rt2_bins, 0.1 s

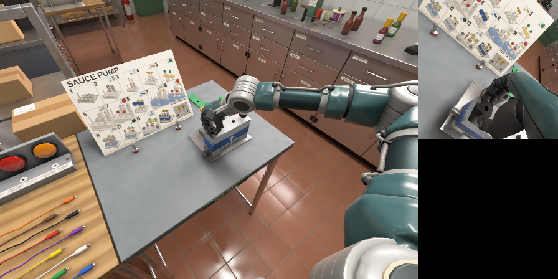R 558 -230 985, -1 2 -100, 96 29 0, 23, tips 15 28 124, 24 66 125, 6 67 124, -10 40 62, -21 39 56. Base. Head -23 49. Camera 124 -35 1472, 61 -26 -75, -39 -92 0

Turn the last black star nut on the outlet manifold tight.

0 128 128 128 128 128 95 233 128 128 128 128 128 128 128 128 128 128 128 127 128 128 128 128 128 128 128 128
